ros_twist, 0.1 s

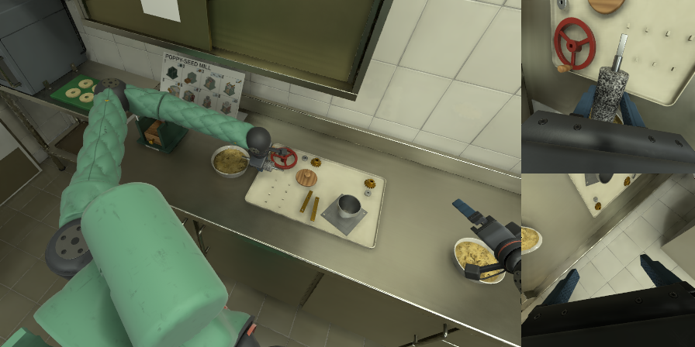R 603 -492 415, 80 34 -50, -6 87 49, 110. L 708 142 110, 33 5 -94, -93 -14 -33, 43. Base. Camera 35 -197 999, 55 28 -79, 51 -86 5

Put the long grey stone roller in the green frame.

right_twist: {linear: {x: 0.000, y: 0.000, z: 0.000}, angular: {x: 0.00, y: 0.00, z: 0.00}}
right_gripper: {position: 0.110}
left_twist: {linear: {x: -0.030, y: 0.264, z: 0.113}, angular: {x: 0.05, y: -0.21, z: -0.01}}
left_gripper: {position: 0.033}
cmd_vel: {linear: {x: 0.000, y: 0.000}, angular: {z: 0.00}}
